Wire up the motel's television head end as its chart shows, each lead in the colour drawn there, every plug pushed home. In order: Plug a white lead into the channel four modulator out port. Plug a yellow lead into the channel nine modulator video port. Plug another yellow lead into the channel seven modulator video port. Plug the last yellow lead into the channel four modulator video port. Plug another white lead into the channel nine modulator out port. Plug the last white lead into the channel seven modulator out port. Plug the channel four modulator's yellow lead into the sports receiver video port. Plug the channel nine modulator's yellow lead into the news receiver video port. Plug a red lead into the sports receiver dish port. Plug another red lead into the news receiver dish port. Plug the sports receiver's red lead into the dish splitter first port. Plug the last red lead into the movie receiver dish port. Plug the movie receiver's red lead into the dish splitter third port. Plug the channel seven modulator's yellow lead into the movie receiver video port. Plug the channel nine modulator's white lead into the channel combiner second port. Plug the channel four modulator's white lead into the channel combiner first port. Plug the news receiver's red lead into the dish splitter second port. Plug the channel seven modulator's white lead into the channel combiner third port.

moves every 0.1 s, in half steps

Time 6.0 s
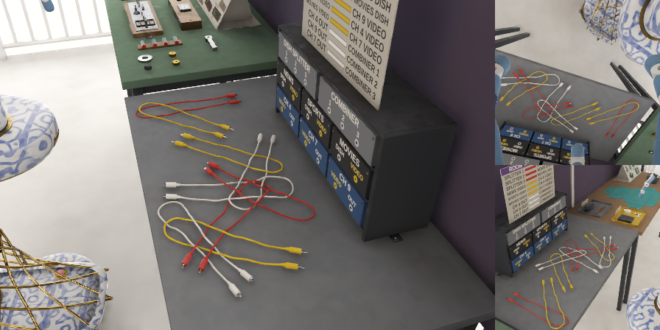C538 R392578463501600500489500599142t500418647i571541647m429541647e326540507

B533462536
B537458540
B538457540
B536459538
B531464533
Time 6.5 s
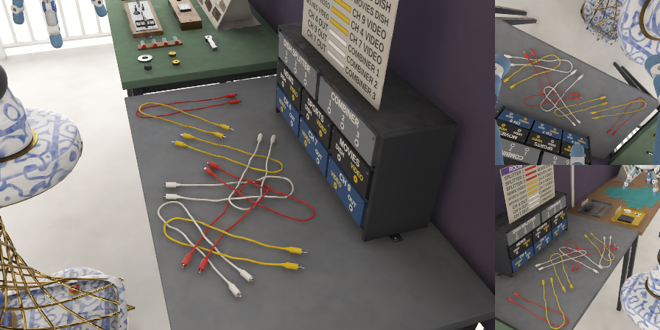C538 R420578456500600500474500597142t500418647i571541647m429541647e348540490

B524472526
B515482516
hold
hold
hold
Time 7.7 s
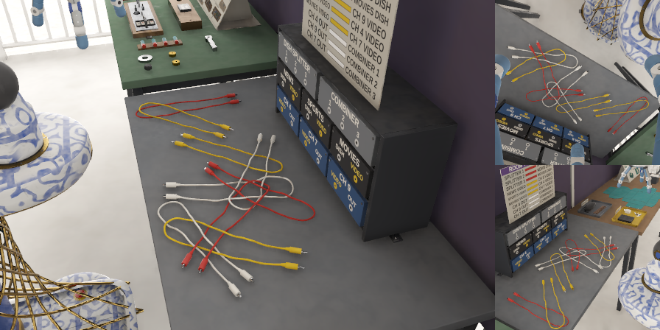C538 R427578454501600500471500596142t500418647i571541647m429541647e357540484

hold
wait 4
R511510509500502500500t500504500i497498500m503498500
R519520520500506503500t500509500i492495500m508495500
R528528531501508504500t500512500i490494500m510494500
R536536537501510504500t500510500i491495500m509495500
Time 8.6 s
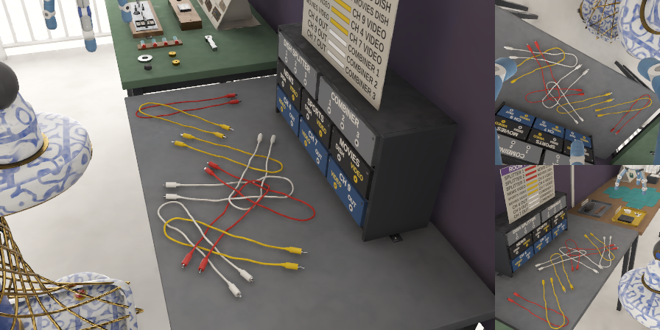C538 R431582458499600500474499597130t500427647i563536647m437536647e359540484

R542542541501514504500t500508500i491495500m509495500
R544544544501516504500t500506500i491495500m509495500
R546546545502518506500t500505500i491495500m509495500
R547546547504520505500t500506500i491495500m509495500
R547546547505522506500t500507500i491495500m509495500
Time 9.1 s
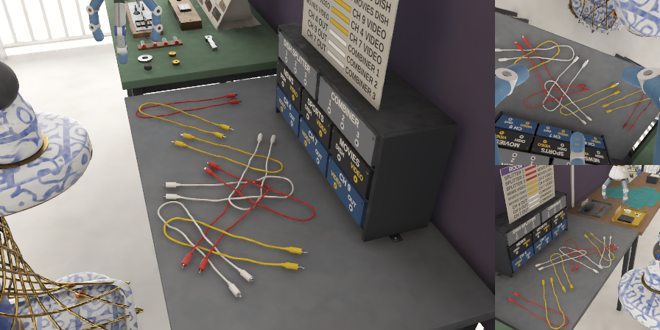C538 R443594470493600502490497599104t500437647i550529647m450529647e369541484

R545546548505522506500t500507500i490495500m509495500
R546546545505522506500t500508499i490494499m510494499
R546546545505522506500t500508500i490494496m510494496
R546546545505524506500t500508500i490494491m510494492
R546544545505526506500t500508500i489494487m510494488
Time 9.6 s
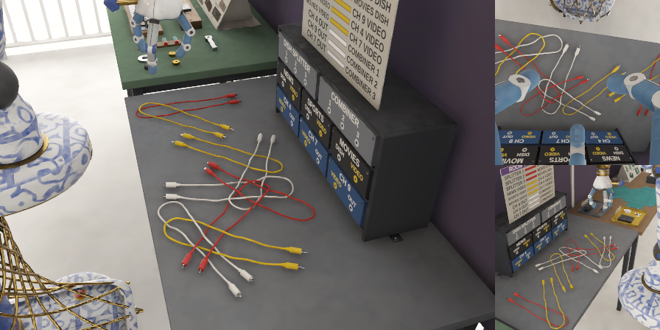C538 R456607483487599509512493599072t500449647i535520643m465520643e383543484

R544544547507526505500t500511495i490494489m510494489
R544546547507526505500t500512491i490494494m510495493
R544548544508526506500t500512488i491495498m509495497
R544548544509528505500t500512490i495497499m505497499
R544548544508528504500t500509494i496498500m504497500
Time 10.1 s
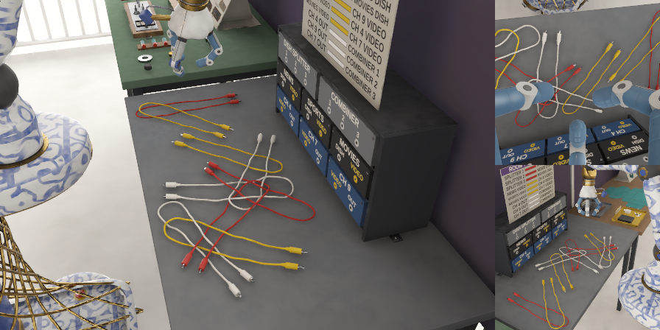C538 R468619496484597519537489592039t500467635i521512633m478513633e398549485

R543550542508528504500t500507498
R543552542511528504500t500505499m502499500
R542552541511528504500t500505500
R540552539510528502500t500497501i499499499
R540554539508528501500t500503500i500499500
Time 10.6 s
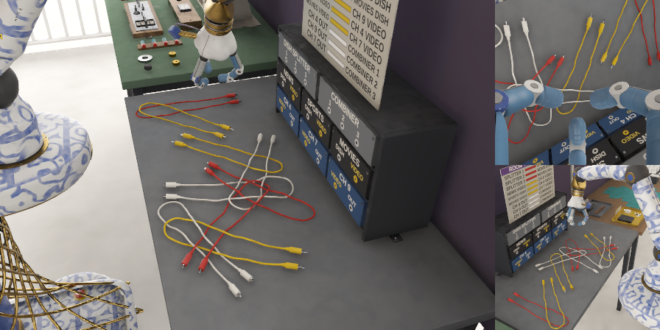C538 R479633508485594530561484578030t500475633i519511633m481511633e410556487

R539556538510526499500
R539556538511526501500
R536556537511526501500
R535558536510526499500i500501500
R534560534509526498500
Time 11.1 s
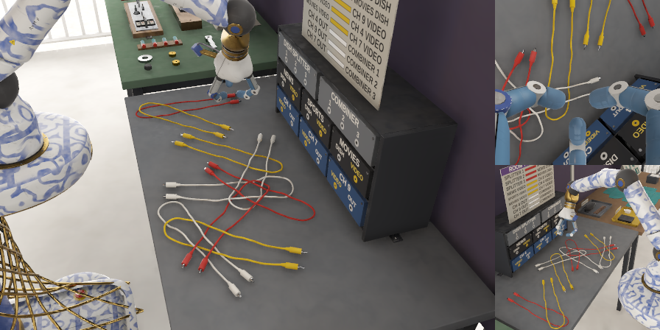C538 R490649519492591542578480559028t500478633i519511633m481511633e419564489

R534562531509524498500
R533564530509522498500
R531562531509522498500
R528564531509522498500
R527566529506520498500
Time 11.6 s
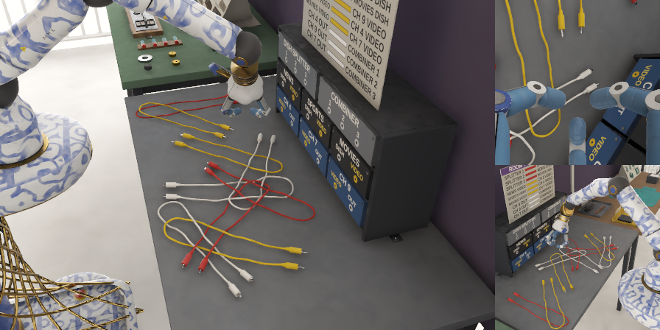C538 R499666528501587549589476540029t500478633i519511633m481511633e428573490

R527568527506518498500
R527568527507516496500
R523566525505514496500
R519562520505512496500
R516550516503508497500
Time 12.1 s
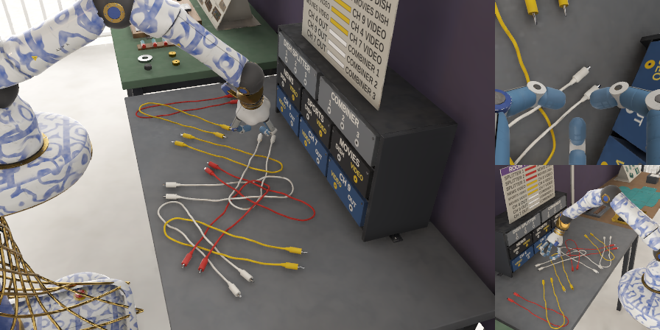C538 R506684536509584553593474525029t500478633i519511633m481511633e435585492

R512536511
R506520508500502497500
R503506503
hold
hold
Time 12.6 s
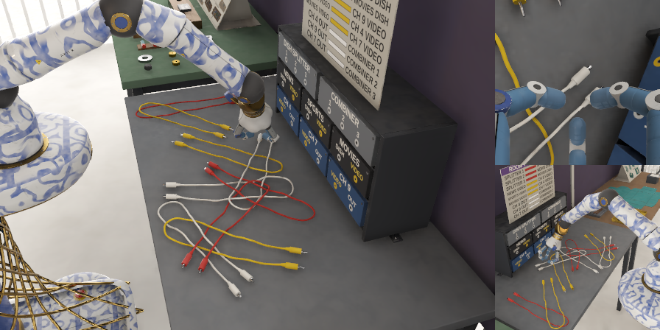C538 R508689537511584553593473523029t500478633i519511633m481511633e437589492

R502508512498498501500
R503518526498496501500
R503528534496494501500
R503530534494494499500
R503532526497496500500
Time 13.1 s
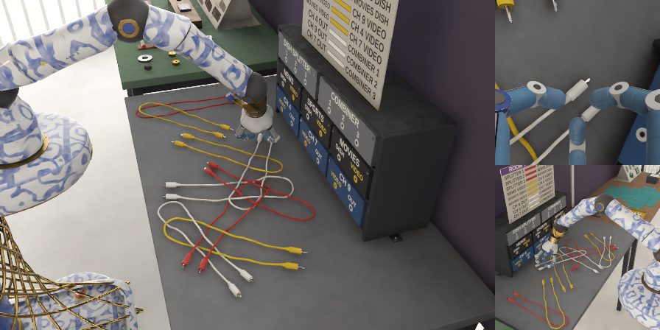C538 R508694544508585551593474528029t500478633i519511633m481511633e439594498

R503530519
R502524509499498498500
R501518504
R500512503500500500500
hold
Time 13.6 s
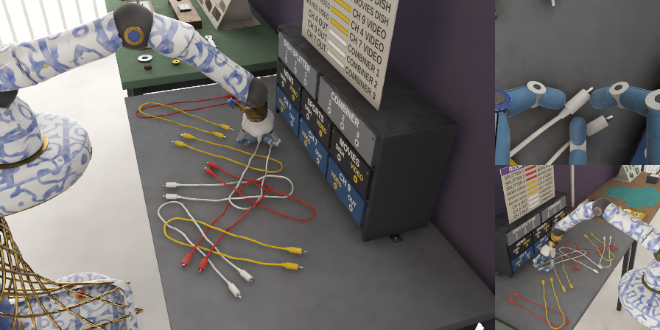C538 R509699546509586550592474529027t500478633i519511633m483511631e440598499

Rt500505500i496497500m502498502
R498508504
Ri496497500
Rt500504500i495497500m503497501
Rt500504500i495498500
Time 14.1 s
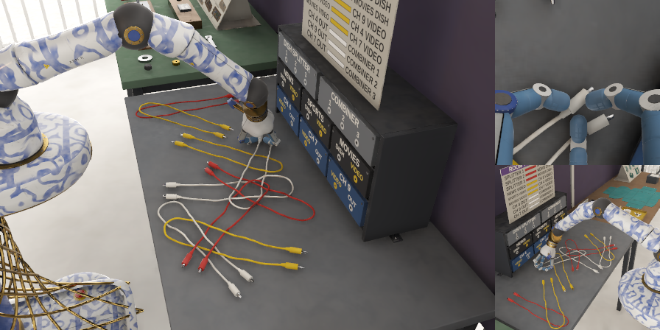C538 R509699546509586550592473528019t500483633i515508633m485510632e440598499

Rt500504500i495498500m503497501
Rt500504500i495497499m503497500
Rt500499500i500500499m503497500
R497508503t500501499i498498499m502497499
Rt500504497i495497497m505495496
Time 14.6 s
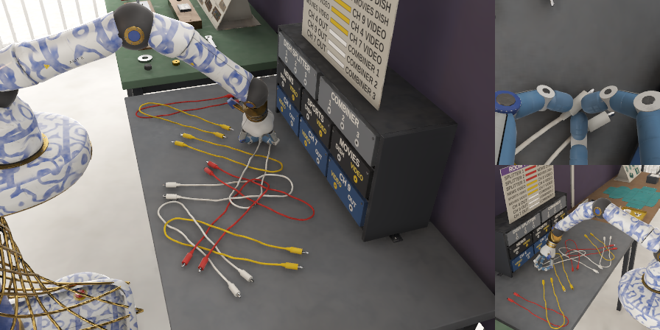C538 R509699546509586550592473528012t500486633i511507632m488509633e440598499

Rt500505497i494496497m505495496
Rt500506497i493496497m506495496
R497508503t500506496i494497497m506494495
R497510503t500507496i495497497m507494495
Rt500507495i495497497m508493494
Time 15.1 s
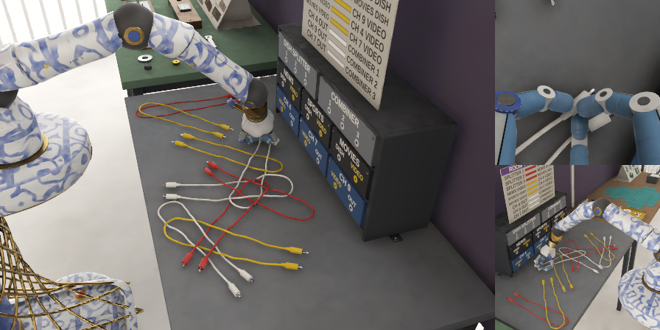C538 R509700546509586551592473528008t500487633i507504629m489509633e440598499

hold
R497502503t500508495i496497498m509492493
R494488502
R493482501
hold
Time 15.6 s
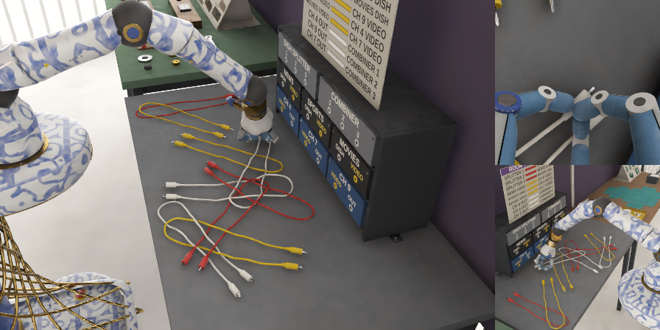C538 R508698546508586551592474529005t500487633i503502626m490510633e439596499

hold
R500500500
hold
R489490496500496500500
R471474490500490500500
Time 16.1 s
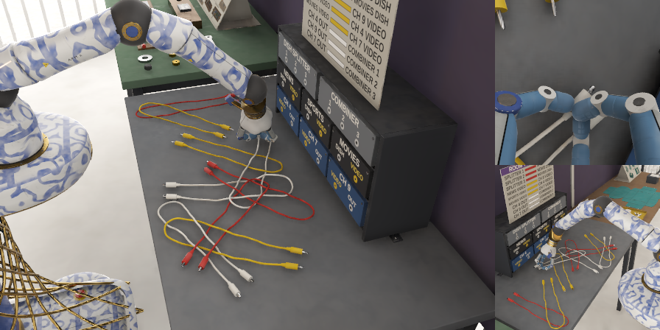C538 R507697546508586551592474530004t500487633i503501626m491510633e439595499

R452466483501484502500
R437472477501478502500
R429480474500472500500
R426486473500468503500e480462483
R425490469500466503500t500508494i499499501m505490494e483468486
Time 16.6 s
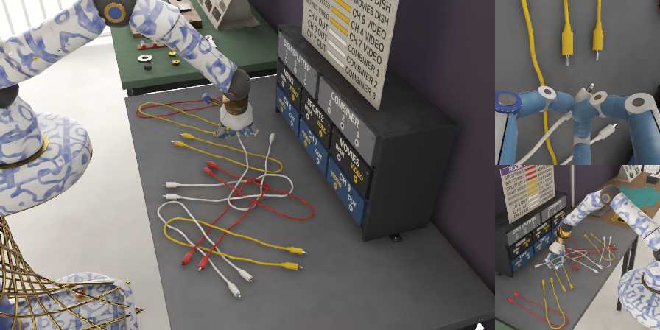C538 R490690540497586552583474549003t500487633i502501626m492511632e434583493

R428494466500464503500
R428496464500464503500
R430498462501464502500
R428500461501464502500
R432504455498464501500
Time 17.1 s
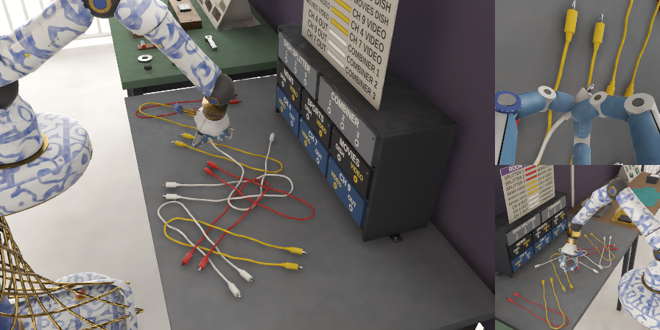C538 R470689530481585548563473573003t500487633i502501626m492511632e430576487

R433508454498466501500
R434514456500470503500
R441522461500476503500
R452530467498482501500
R467532476498488501500m505489493
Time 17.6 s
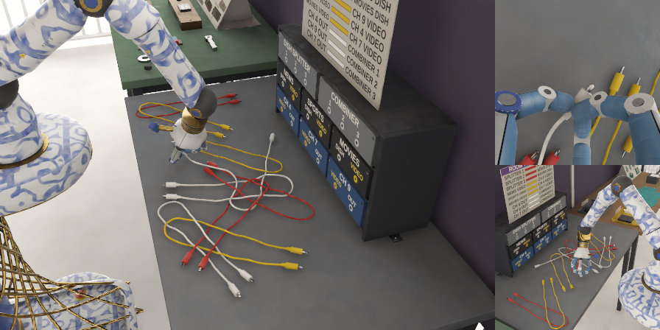C538 R453694519469586541544474586003t500487633i502501626m492511632e428574482

R481530487
R492524494500498500500t500504497m503495497
Rt500501500i499500500m501500500
R500502500t500499500i501501500m499501500
Rt500498500i502501500m498501500
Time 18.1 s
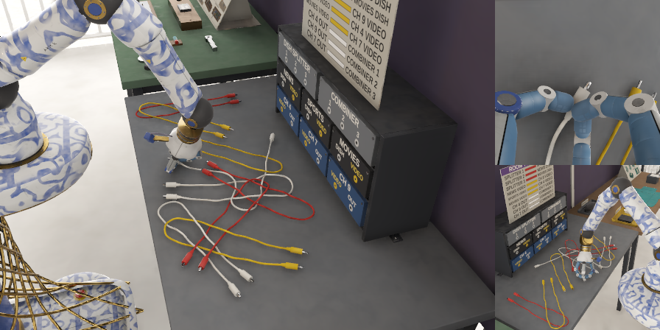C538 R451699517468586541541474587004t500487633i502502626m492511633e430577480

Rt500497500i503501500m497501500
Rt500495500i508504503m494501500
Rt500492500i513507505m491501500
Rt500494499i512507505m492500500
Ri509506503
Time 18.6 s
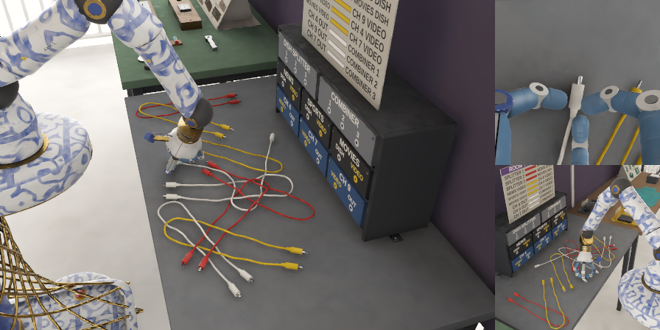C538 R451699517468586541541474587022t500479633i514507630m484512633e430577481

Ri505503502m497499500
hold
Ri502501501
R502492499
R505478496
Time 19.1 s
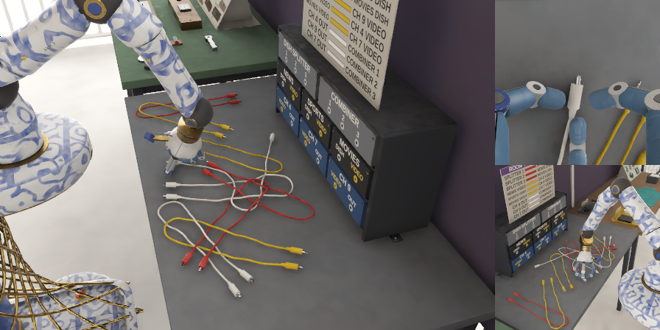C538 R451699517468586541541474587028t500478632i519511632m481511633e430576481

R509464489501500502500
R517456480504500505500
R524460475504500505500
R524470475
R517480483
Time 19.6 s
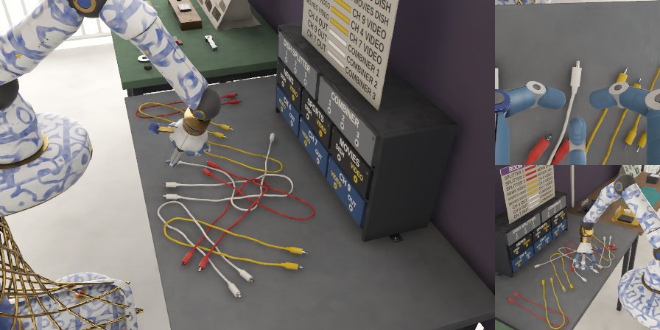C538 R455689512466584542542473587028t500478632i519511632m481511633e427573478

hold
hold
hold
R501486502503502500500
R504470502503506500500
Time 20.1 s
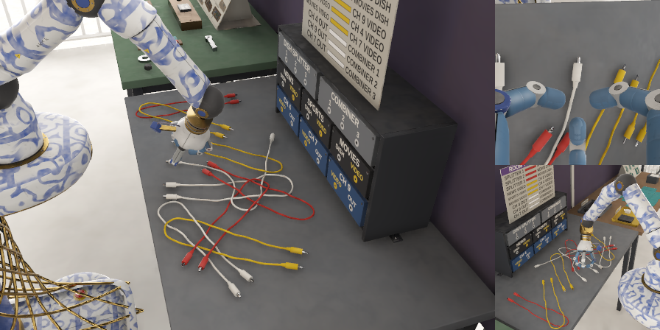C538 R457686511466584543543473586028t500478632i519511632m481511633e426572477

R511458504500510500500
R520450509500514500500
R540448516500520500500
R562452524500528500500
R584466535500536500500
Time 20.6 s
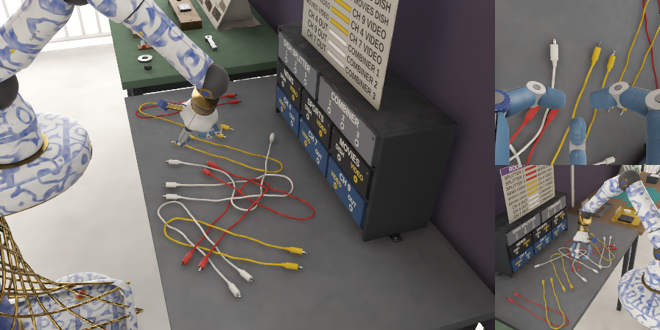C538 R465674515474584548556473578028t500478632i519511632m481511633e422567479

R599482540500542500500e522522523
R610498544500548500500
R613512549500550497500
R609526547500550497500
R602538545500548497500
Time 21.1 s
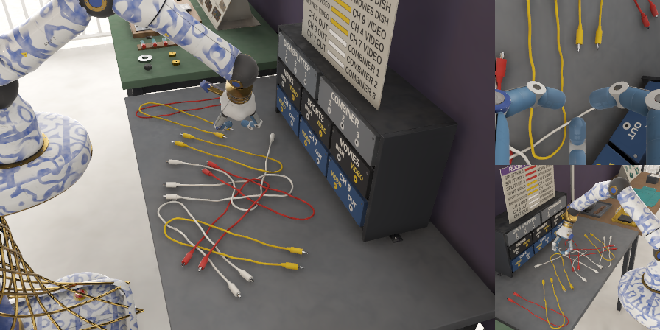C538 R495673527495584554584474548028t500478632i519511632m481511633e431577486

R589546541500540497500
R571550535500532497500
R556550529500524497500
R542548522500516497500
R528540515500510497500
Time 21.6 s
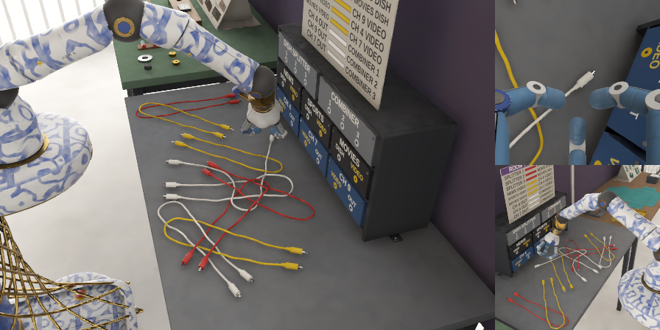C538 R513686536509584554593474524028t500478632i519511632m481511633e439592493

R517532512
R509520505
hold
hold
hold
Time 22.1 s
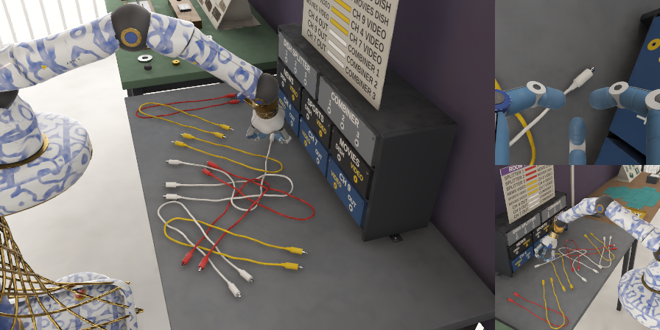C538 R516690538511584553594473522028t500478632i519511632m481511633e440597494

R502508514499500498500
R505516527
R505522535
R507526533499498498500
R506528526
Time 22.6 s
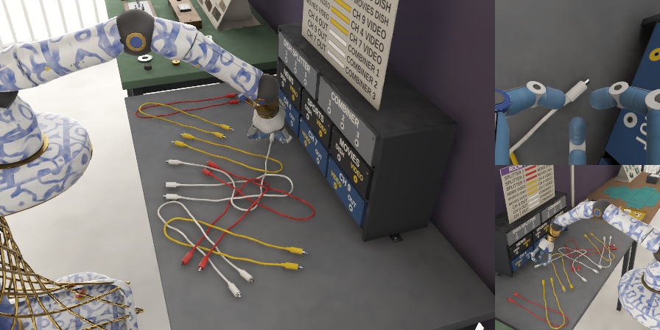C538 R517695544511584553593473523028t500478632i519511632m481511633e441602498

R504528517
R502522509
R501516504
R500510503
hold
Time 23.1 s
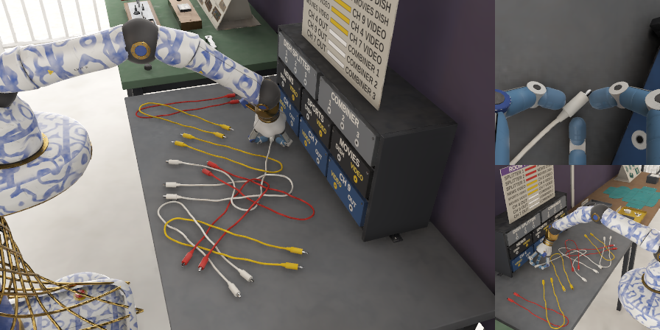C538 R518699547511584553593473523028t500478632i519511632m481511633e442607499

hold
Rt500503501i498499500m502499500
Rt500505500i496498500m504497500
hold
R501506502t500504500i496498500m504497500
Rt500503501i496498500m504498500
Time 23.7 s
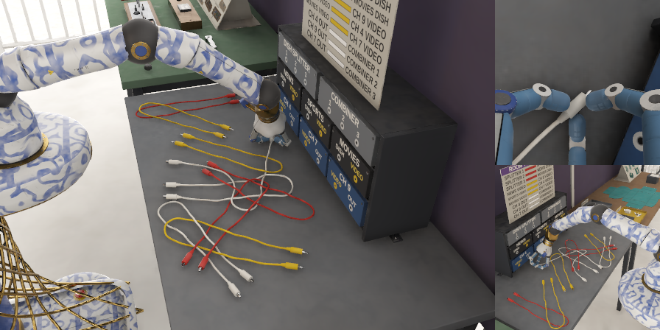C538 R518700547511584553593473524018t500483632i515509632m485508633e442607500

Rt500503501i496498500m504498500
Rt500504500i496497500m504498500
R500504500502500499500t500499500i499500500m501500500
Rt500502498i496498498m504498497
Ri496498497m504497496
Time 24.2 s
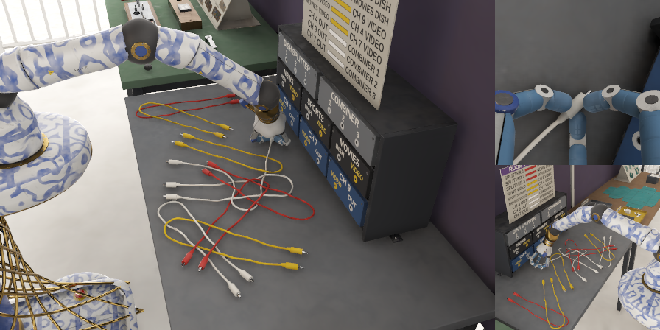C538 R518700547512584553593472523013t500485632i513508632m488507632e442607499

hold
Ri497498499
R500504500t500503498
R500506500m504496497
Rt500504498i498499500
Rm505495496
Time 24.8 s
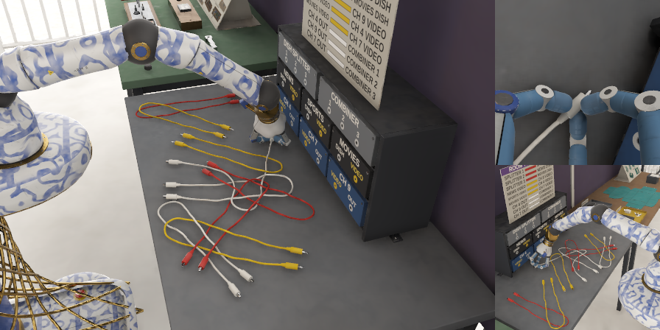C538 R518700547512584553593472523011t500485632i511506630m488507632e442607499

R500504500
R500494500t500505497i497498499m506494495
R499480498500502500500
R497464500496510498500
R497458500495516497500t500504497i500500501m505494496
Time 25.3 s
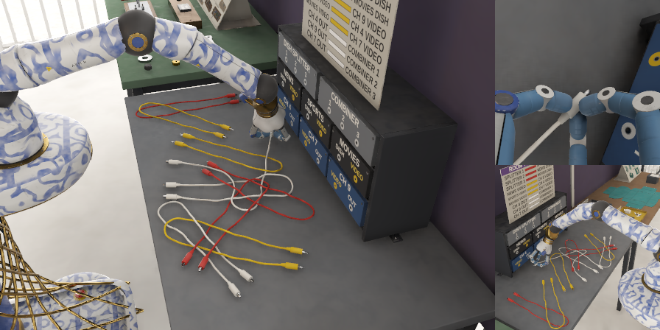C538 R518695547515585551594472519010t500485632i509505630m489507632e441602500

R497472500496512498500
hold
Rm504493495
hold
hold
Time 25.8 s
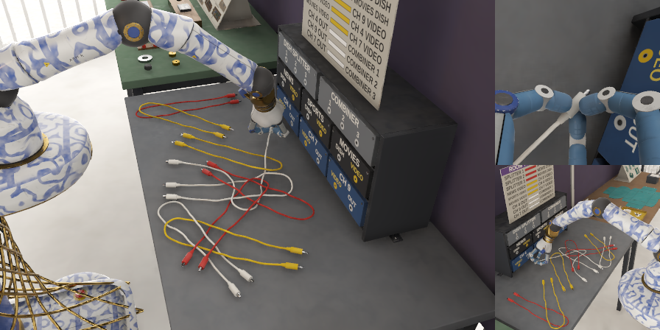C538 R517692547517585550595472516010t500485632i509505630m488507632e439597501

hold
Rt500505497i501501502
R500498500
R499486498496516498500
R496468498491536495500
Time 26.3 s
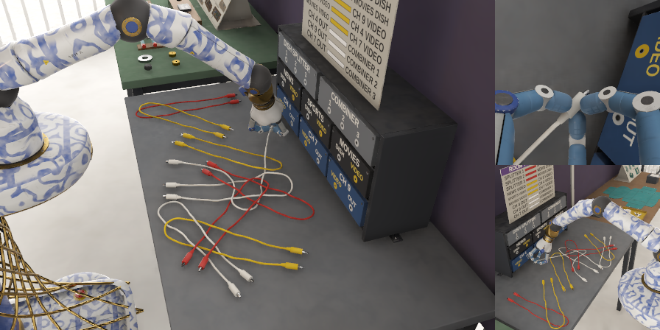C538 R518691546522586546595471509011t500485632i510506632m488507632e438595502

R492458499487552487500t500506496i500499500m505493494
R489454499486560483500i499498499m506492493
R483458496489558475500t500507495i498498498m507491492
R478462492490554466500
R471478487495548463500i498499499
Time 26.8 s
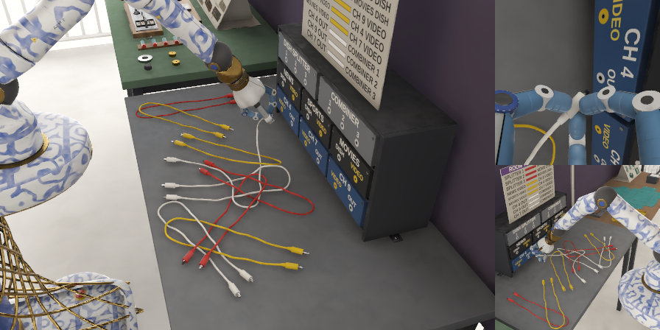C538 R514680545557580519580451466010t500485632i510505630m488506632e423576516

R466494487499542462500
R471512487506534466500
R483526496515526472500
R506530501526522481500i500500501
R526528507535518492500
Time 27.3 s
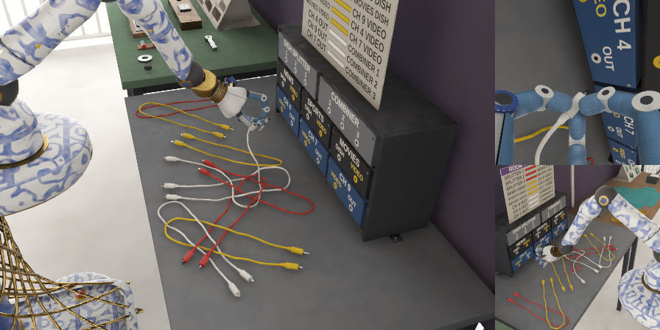C538 R512684543578561510553442438010t500485632i509505630m488506632e425577512

R536528509538510499500
R542526509538502502500
R540520508530500501500
R532516507
R518510506
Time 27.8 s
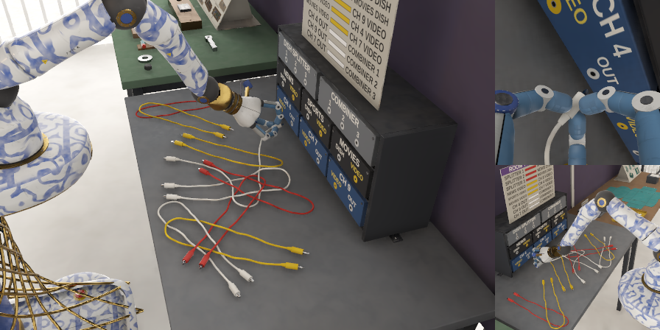C538 R521689545578558521551459425010t500485632i510505631m488506632e435588501

Ri501500501
Rt500505496i502501501m505494495
R500500500
Ri501501501
R505500503
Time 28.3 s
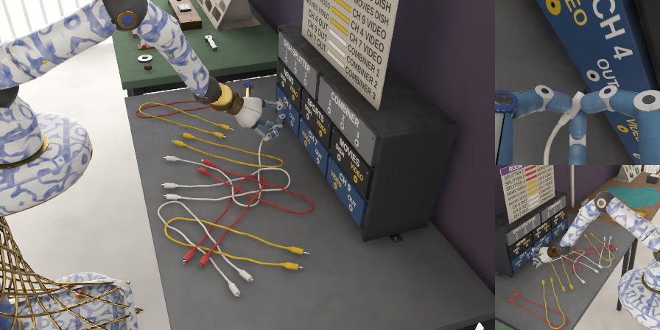C538 R522690545578558522552459425011t500485631i511506631m489507632e436589501

R511498509
R515496511
R515496511
R514498507
R511502504
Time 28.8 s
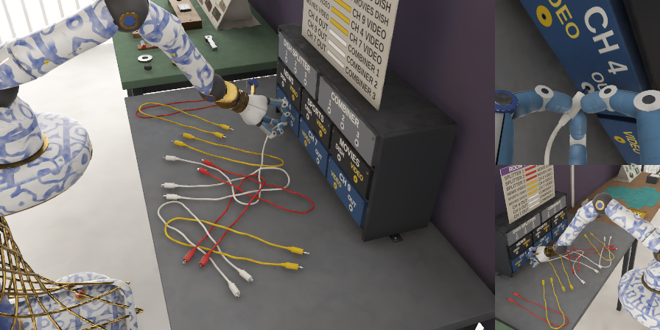C538 R526689548578558522552459425011t500485631i511506632m489507632e436590503

R510504502
R507504499
R506504498
R506504498
R504504499
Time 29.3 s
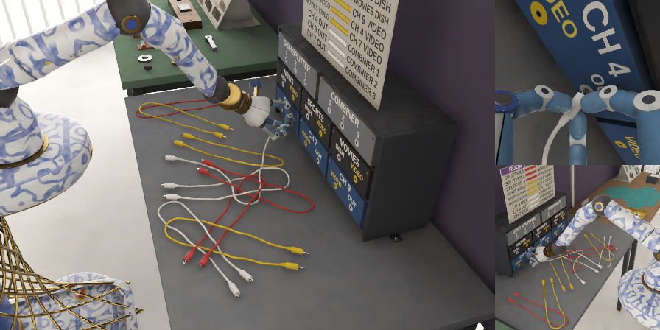C538 R527690548578559522552459425012t500485631i511506632m489507632e437592503

R504504499t500505498i496499497m504494496
R507504499t500504498i498499498
R509504498t500505498i497499498
R504502499503498495500t500506496i497499498m506493495
R503500500507498486500i496499499m507493494
